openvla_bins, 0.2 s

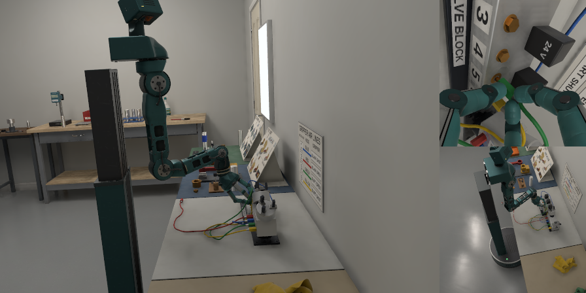R 131 228 1633, 75 65 -13, 57 -73 -37, 9, tips 0 -17 152, 9 5 149, -9 5 149. Base. Camera 646, -6 -98 -20

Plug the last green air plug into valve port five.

128 130 128 128 128 128 0 128 128 128 128 128 128 128 128 128 128 128 128
